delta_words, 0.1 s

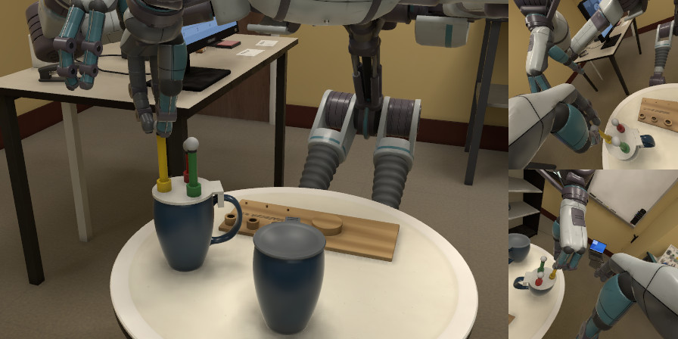R -218 194 846, 0 100 0, -38 0 -93, 119, tips 21 -13 152, 30 130 154, 6 130 155. L -129 241 731, 0 100 -1, 50 -1 -87, 8, tips 21 -42 152, 34 -71 155, 8 -70 154. Camera 474, 0 40 92, 100 -1 0

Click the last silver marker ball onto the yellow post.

R right 0 L down 1 close 3t500501500i500501500m500501500
